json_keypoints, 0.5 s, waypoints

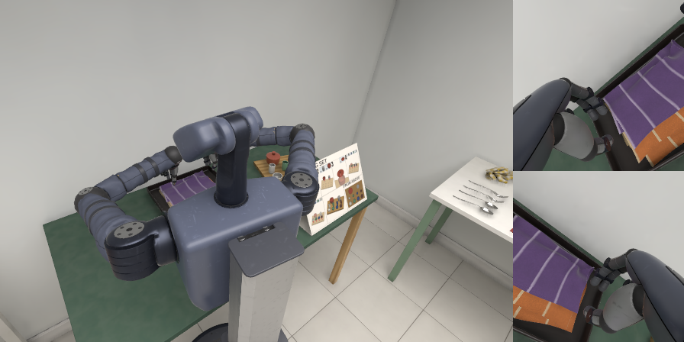R 642 -182 958, 4 0 -100, 99 16 4, 30, tips 15 24 124, 23 69 125, 6 69 125, -10 40 66, -21 39 60. L 614 11 959, 2 0 -100, -100 -6 -2, 29, tips 15 -25 125, 24 -69 126, 6 -69 125, -10 -40 66, -21 -39 60. Base. Camera -401 223 1760, 68 -43 -59, -49 -87 7
{"right": {"points": [638.0, -182.0, 1077.9, 617.7, -185.7, 957.0, 666.9, -177.6, 958.8], "thumb": [15.0, 24.3, 124.3], "index": [23.3, 69.4, 125.3], "middle": [6.4, 69.0, 125.3], "ring": [-9.8, 40.1, 65.8], "little": [-21.3, 39.4, 59.5]}, "left": {"points": [611.7, 10.4, 1078.6, 589.4, 9.3, 958.1, 638.4, 12.2, 959.0], "thumb": [14.6, -24.8, 124.7], "index": [23.9, -68.8, 125.7], "middle": [6.5, -69.0, 125.2], "ring": [-9.8, -40.1, 65.9], "little": [-21.3, -39.4, 59.9]}, "base": [0.0, 0.0, 0.000]}

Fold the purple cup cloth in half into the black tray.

{"right": {"points": [638.3, -182.0, 1077.9, 617.5, -185.6, 957.1, 667.1, -177.7, 958.8], "thumb": [15.3, 24.2, 124.1], "index": [23.2, 70.1, 124.7], "middle": [6.4, 68.8, 125.3], "ring": [-9.9, 40.0, 65.8], "little": [-21.1, 39.4, 59.6]}, "left": {"points": [606.2, 9.1, 1018.3, 602.2, 8.0, 897.8, 625.6, 13.5, 899.4], "thumb": [15.7, -42.5, 120.7], "index": [23.0, -55.9, 123.8], "middle": [6.5, -58.1, 123.3], "ring": [-9.8, -40.0, 63.9], "little": [-21.3, -39.4, 57.9]}, "base": [0.4, 0.0, 0.000]}
